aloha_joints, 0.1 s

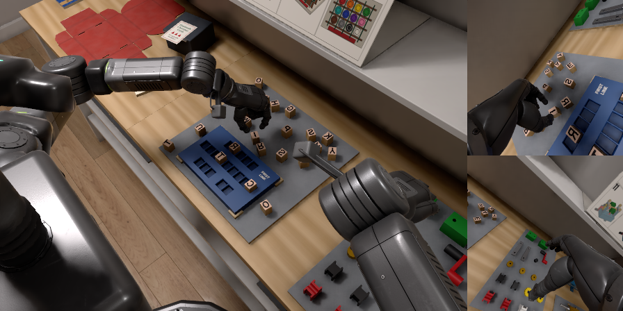R joints 131 59 -111 128 -103 74 -109, 434 -210 1032, 0 0 -100, 100 0 0, 96, tips 15 -12 123, 21 106 124, 4 106 125, -13 107 122, -28 104 102. L joints 62 54 -64 107 57 -61 26, 515 201 846, 0 0 -100, -90 44 0, 12, tips 15 -28 124, 15 -66 126, 6 -42 72, -10 -40 65, -22 -40 59. Torso joints 250. Base. Camera 115 -338 1612, 32 52 -79, 77 -63 -11
[1.085, 0.934, -1.114, 1.874, 0.990, -1.062, 0.461, 0.12, 0.015, -0.028, 0.124, 0.015, -0.066, 0.126, 0.006, -0.042, 0.072, -0.010, -0.040, 0.065, -0.022, -0.040, 0.059, 2.293, 1.021, -1.939, 2.234, -1.804, 1.284, -1.896, 1.00, 0.015, -0.012, 0.123, 0.021, 0.106, 0.124, 0.004, 0.106, 0.125, -0.013, 0.107, 0.122, -0.028, 0.104, 0.102, 0.250, 0.000, 0.000, 0.000]

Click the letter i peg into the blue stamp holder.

[1.079, 0.934, -1.115, 1.871, 0.987, -1.054, 0.459, 0.12, 0.015, -0.028, 0.124, 0.015, -0.066, 0.125, 0.006, -0.043, 0.074, -0.010, -0.040, 0.066, -0.021, -0.040, 0.059, 2.293, 1.021, -1.939, 2.233, -1.804, 1.284, -1.896, 1.00, 0.015, -0.012, 0.123, 0.021, 0.106, 0.124, 0.004, 0.106, 0.125, -0.013, 0.107, 0.122, -0.028, 0.104, 0.102, 0.250, 0.000, 0.000, 0.000]
